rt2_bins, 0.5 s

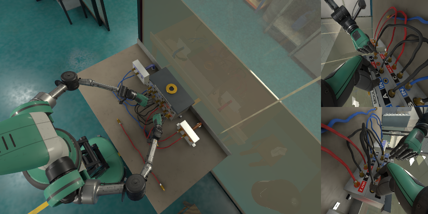R 661 -116 131, 81 -1 -59, 1 100 0, 0, tips 15 36 124, 16 58 126, 6 44 65, -10 42 57, -22 42 52. L 645 33 176, 81 1 -59, -1 100 0, 7, tips 15 -31 124, 16 -62 125, 6 -44 75, -10 -41 66, -22 -39 60. Base. Camera 321 -361 1354, 28 24 -93, 81 -58 9

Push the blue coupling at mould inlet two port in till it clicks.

0 130 128 127 128 128 128 255 128 128 128 128 128 128 128 128 128 128 128 128 128 128 128 128 128 127 128 128 128 236 128 128 128 128 128 128 128 128 128 128 128 128 128 128 128 128 128 128
